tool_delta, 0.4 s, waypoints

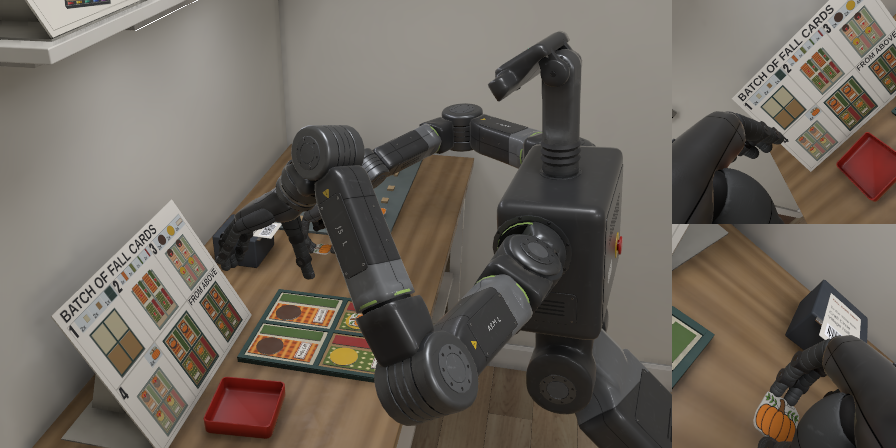R -57 846 1488, -1 100 0, -96 -1 27, 34, tips 15 19 124, 24 67 125, 6 68 125, -11 43 56, -22 42 51. L -109 558 938, 0 100 0, 91 0 -41, 96, tips 15 12 123, 21 -106 124, 4 -106 125, -13 -107 122, -28 -104 102. Base. Camera 1725, -1 47 88, 100 3 0

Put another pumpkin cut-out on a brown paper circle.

R632521508500500500485t500510498i500495499m500495498r500500500l501500500 L500500500 B500500500
